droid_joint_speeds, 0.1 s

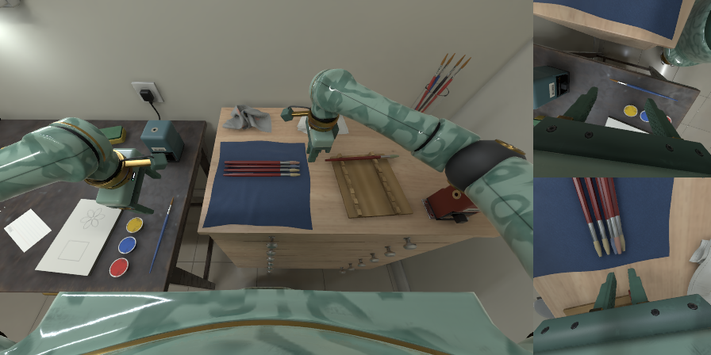R joints 70 27 -69 90 105 -119 6, 510 -131 880, 0 1 -100, 100 2 0, 21. L joints 50 69 -55 138 97 -109 8, 365 279 913, 18 0 -98, -98 0 -18, 79. Torso joints 317. Base. Head 0 58. Camera 143 0 1338, 53 0 -85, 0 -100 0

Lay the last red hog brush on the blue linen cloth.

[-0.10, 0.40, 0.14, 0.08, 0.00, 0.08, -0.43, 0.81, 0.00, -0.01, 0.00, 0.00, 0.00, -0.01, 0.00, 0.28, 0.000, 0.000, 0.000, 0.00, 0.00, 0.00]
